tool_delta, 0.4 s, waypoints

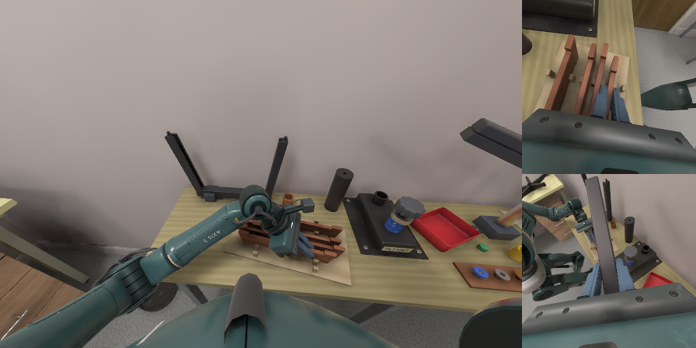R 455 160 151, -68 62 39, 50 0 87, 25. L 123 447 214, 65 74 -16, -25 1 -97, 9. Base. Head -3 41. Camera 495, 0 65 76, 100 0 0

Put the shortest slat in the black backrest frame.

R500500500500500500476 L551493430501500499492 B500500500
